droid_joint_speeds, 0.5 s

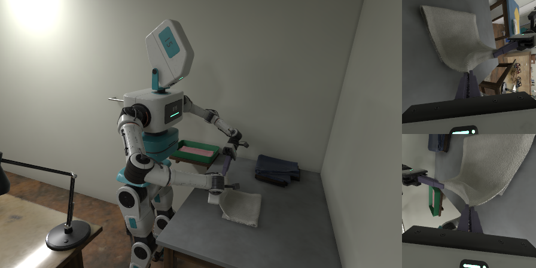R joints 66 51 -87 90 -54 60 7, 421 -110 102, -20 73 -66, 12 -65 -75, 3. L joints 46 54 -64 103 -75 57 21, 415 98 105, -3 -74 -68, -13 -67 73, 3. Torso joints 404. Base. Camera 664 -1104 751, -30 90 -32, 94 33 6

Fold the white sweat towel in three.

[-0.08, 0.05, -0.12, 0.09, 0.02, -0.12, -0.05, 1.00, -0.15, 0.05, -0.05, 0.07, -0.03, -0.11, -0.03, 0.97, -0.002, 0.000, 0.000, 0.000]
